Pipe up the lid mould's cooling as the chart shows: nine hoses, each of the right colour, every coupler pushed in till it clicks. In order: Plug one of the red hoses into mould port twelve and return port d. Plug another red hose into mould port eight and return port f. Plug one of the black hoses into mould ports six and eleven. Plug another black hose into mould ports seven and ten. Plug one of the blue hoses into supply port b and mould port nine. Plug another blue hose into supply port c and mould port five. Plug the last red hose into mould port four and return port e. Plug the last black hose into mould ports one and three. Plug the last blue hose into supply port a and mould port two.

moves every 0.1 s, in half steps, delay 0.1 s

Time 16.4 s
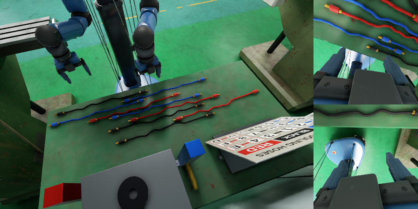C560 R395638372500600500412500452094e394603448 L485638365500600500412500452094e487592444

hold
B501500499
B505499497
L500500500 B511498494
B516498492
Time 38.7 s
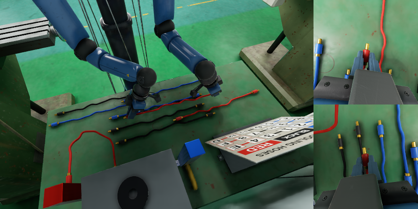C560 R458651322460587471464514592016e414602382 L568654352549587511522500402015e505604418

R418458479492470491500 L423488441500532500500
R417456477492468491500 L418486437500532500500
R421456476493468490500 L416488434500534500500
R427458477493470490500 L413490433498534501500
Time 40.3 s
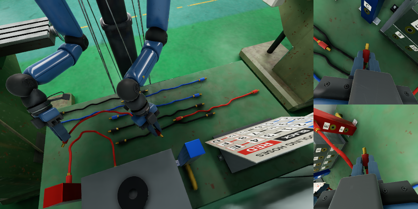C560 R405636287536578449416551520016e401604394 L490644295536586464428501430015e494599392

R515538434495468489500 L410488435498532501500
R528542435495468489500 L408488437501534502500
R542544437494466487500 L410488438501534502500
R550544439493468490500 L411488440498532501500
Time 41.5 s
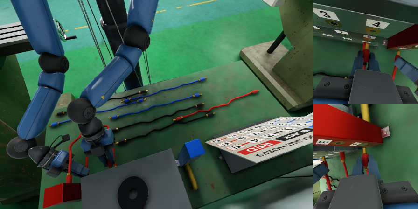C560 R424654260569565469428564476016e395597356 L451639269515586451404500471015e478583369

hold
R499498498 L501500497
R499498496 L504500495
R502498492 L504500492
R505498489501502502500 L504500488
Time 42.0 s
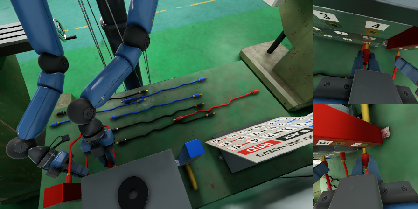C560 R423654260569565469428564476016e394596354 L451639268515586452404500471015e478583368

R506498484 L506498484
R506500481500500500500 L506498481
R508498476 L509500474
R511498466 L510500469
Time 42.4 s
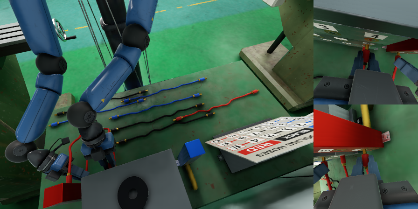C560 R424654257568566469427564476015e395594350 L452639265515586452404500471015e477579364

R512500460 L511500463
R512498458 L511502459
R512498460 L511502459
hold
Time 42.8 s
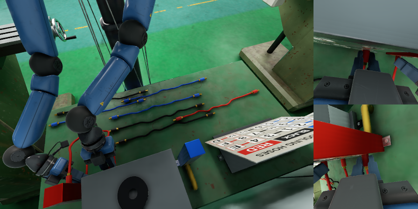C560 R425654254568567471427564477015e394591345 L453639263515587454404501471016e476575360

R508498463
L510500464
hold
hold
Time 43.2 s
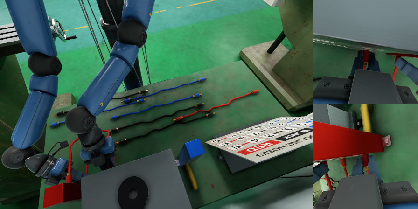C560 R425654254568567472427564477015e394591345 L453639263515587454404501471015e476575360

R508498473 L506500474
R505498482 L504500485
R501498494 L502500496
R499498506 L499500506
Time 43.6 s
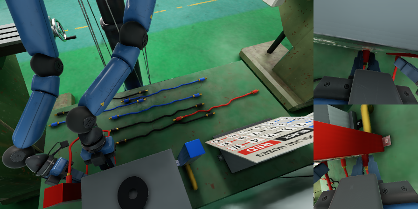C560 R425654254568567470427564477015e395593348 L453639263514587453404500471015e477578363

R500498507 L500500507
R500498507 L500500507
hold
hold
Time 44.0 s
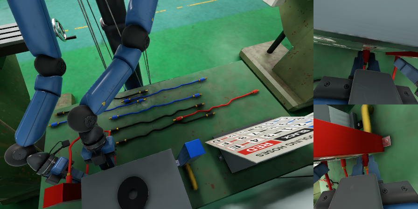C560 R425654255568566468427564476015e395595350 L453639263515586451404500471015e478579364

R500498507500498500514 L500500507500500500514
hold
hold
hold
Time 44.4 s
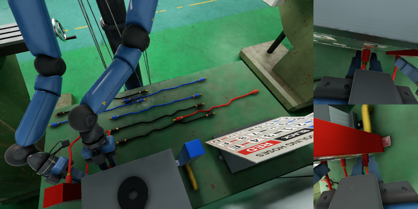C560 R425654255568566469427564476030e395595351 L453640263514586451404500472029e477580365

R498498504500500500500
hold
R497496499 L499496503
R491488504 L498486508
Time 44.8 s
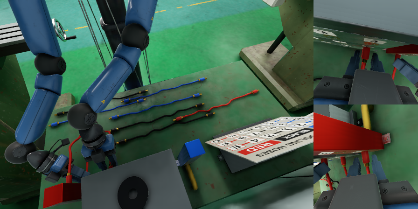C560 R424654256568566468427564476029e395595351 L453639264514586451404500471029e477580365

R475474510501504502500 L502476518500496500500
R460456515502508503500 L514468531500492500500
R451440517503514505500 L531468542500486500500
R451428517506524508500 L553480549500478500500
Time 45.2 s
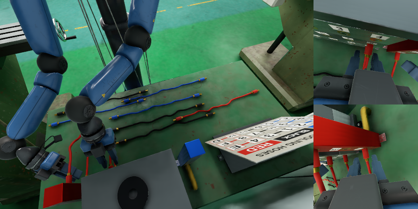C560 R416645258564568465424563482029e393597357 L456633270517586452406500466029e480585371

R457422519506530513500 L570494549500470500500
R471424525507532514500 L579504548500466500500
R486430529510532515500 L585510546502466499500
R501438533510534515500 L586516545502466499500
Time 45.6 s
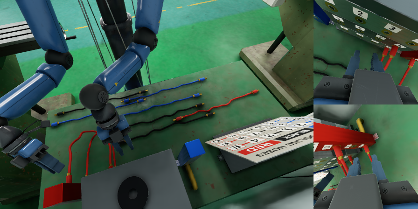C560 R409628264547576456416554505029e395601367 L472633281528586458417500444029e486592379

R516450538507534514507 L585520544500466500500
R528462541507532514500 L585520544500466500500
R539476543510532515500 L585520544502466499500
R549490544510532515500 L584522545502466499500
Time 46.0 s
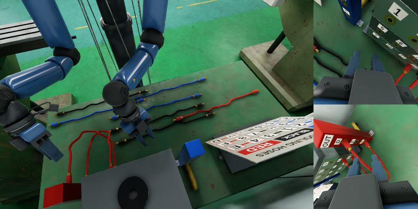C560 R415619273526584452415543530031e400603374 L491637291537587467434500425029e493596386

R556502544507532514500 L584522545500464500500
R562514545507532514500 L586520545500464500500
R566524544509532513500 L586520545502466499500
R570534542510534515500 L585520546502466499500
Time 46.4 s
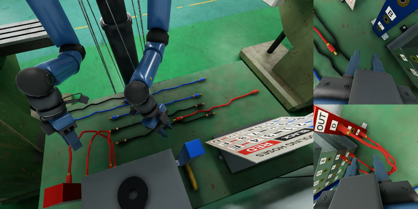C560 R428622283504588454421531553036e404603379 L511642301545587478457500410029e498599392

R570540539510534515500 L583520547499464498500
R569542538509532513500 L585522546499464498500
R564546537507532514500 L585520546502466499500
R559550533508532516500 L583520547502466499500
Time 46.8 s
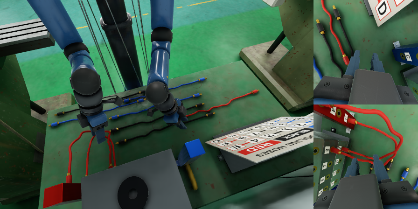C560 R443632292482590461435519574036e410602377 L530647311549587491482500402029e503601396

R550552527509534513500 L583522547500464500500
R541554521509534513500 L585522546500464500500
R529558514509532513500 L583522547500466500500
R515564504507532514500 L582520546500466500500
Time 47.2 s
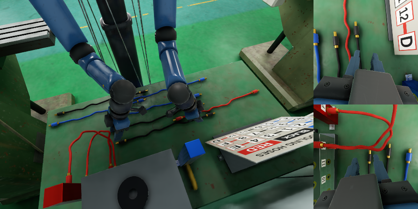C560 R453644296463589474455507589036e420599369 L549652322549587505510500400029e507601398

R503560498506528513500 L570518539502470499500
R497548495506520508500 L554512529502478499500
R495532496503512505500 L533508521500486500500
L513502508499494498500
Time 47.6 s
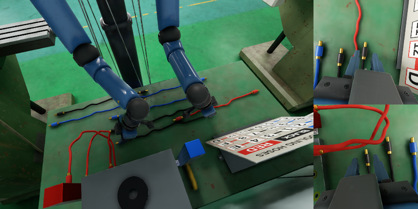C560 R453655295452586485470500595036e426595362 L561656329547587514527501404029e510601397

hold
R498500501
hold
hold
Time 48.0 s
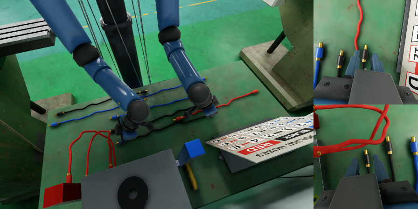C560 R452656296452587485470500595036e426595362 L561655329548587514528500404029e510601397

R502512499500502500500 L502512499500498500500
R500526500 L503524498
R498536501 L504534495500498500500
R500540500502500499500 L502540496500498500500
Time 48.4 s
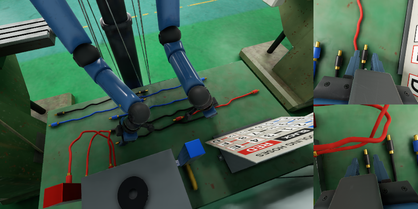C560 R452661295452586485471500596036e427595362 L562660328548587515529500404029e511600396

R500532500 L500534500500498500500
R501522502 L500522500
R501510502 L500510500
R500502500
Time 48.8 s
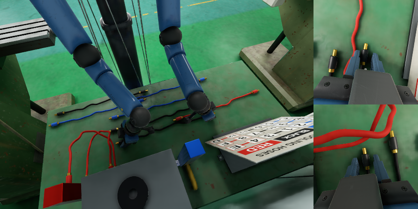C560 R453666295452587486471500596036e428594360 L562666328548586516530500405029e511600394

hold
R500500500500500500464 L500500500500500500471
hold
hold
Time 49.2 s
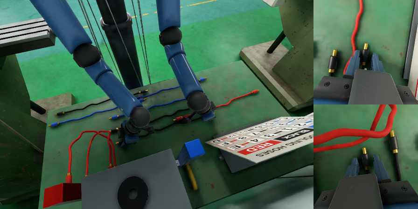C560 R453666295452587486471500596034e428594360 L562666328548586516530500405029e511600394

hold
hold
hold
hold
